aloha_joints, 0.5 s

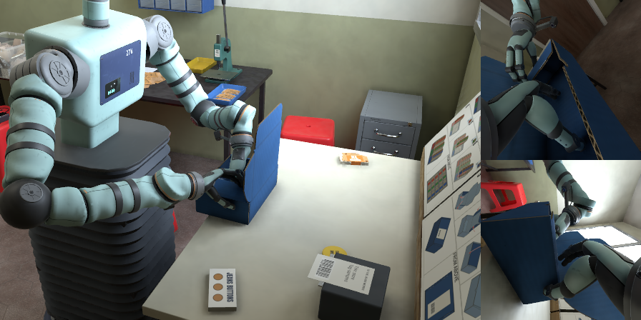R joints 35 59 -57 118 -4 -10 26, 463 -88 846, 68 32 -66, 3 88 47, 51, tips 12 7 104, 18 73 105, 4 70 105. L joints 30 19 -30 108 70 -92 -7, 434 26 792, 17 1 -99, -19 98 -2, 81, tips 12 11 102, 17 -90 104, 4 -91 105. Torso joints 221. Base. Camera 802 -1000 1462, -30 83 -47, 94 35 2
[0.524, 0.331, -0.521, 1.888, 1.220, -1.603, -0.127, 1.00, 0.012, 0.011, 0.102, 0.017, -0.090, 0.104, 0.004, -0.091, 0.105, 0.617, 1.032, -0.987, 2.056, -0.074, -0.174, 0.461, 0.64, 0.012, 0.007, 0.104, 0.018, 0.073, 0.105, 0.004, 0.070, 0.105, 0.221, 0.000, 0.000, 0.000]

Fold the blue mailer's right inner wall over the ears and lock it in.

[0.507, 0.328, -0.517, 1.862, 1.215, -1.567, -0.172, 0.92, 0.017, 0.004, 0.103, 0.018, -0.089, 0.105, 0.006, -0.082, 0.107, 0.628, 1.033, -0.994, 2.050, -0.068, -0.171, 0.463, 0.55, 0.013, 0.012, 0.105, 0.018, 0.069, 0.105, 0.003, 0.069, 0.105, 0.220, 0.000, 0.000, 0.000]
